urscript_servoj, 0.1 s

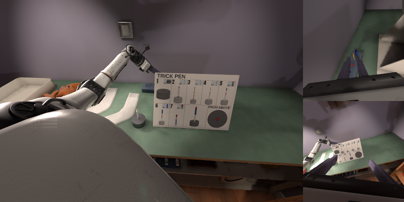R joints 98 59 -33 128 -74 89 59, 366 -139 504, 58 57 -58, 46 -82 -33, 128. L joints 42 50 -7 58 -104 70 -47, 644 517 159, 68 -31 -67, -41 -91 1, 23. Torso joints 381. Head 46 43. Camera 128 60 556, 50 53 -68, 72 -69 0
servoj([1.7079, 1.0290, -0.5800, 2.2391, -1.2920, 1.5504, 1.0286]) # right
rq_move(0) # right
servoj([0.7363, 0.8740, -0.1149, 1.0044, -1.8178, 1.2270, -0.8138]) # left
rq_move(209) # left
set_torso([0.381])
set_head([0.8075, 0.7528])

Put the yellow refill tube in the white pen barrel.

servoj([1.7070, 1.0289, -0.5797, 2.2385, -1.2914, 1.5499, 1.0278]) # right
servoj([0.7342, 0.8683, -0.1190, 1.0149, -1.8305, 1.2123, -0.7977]) # left
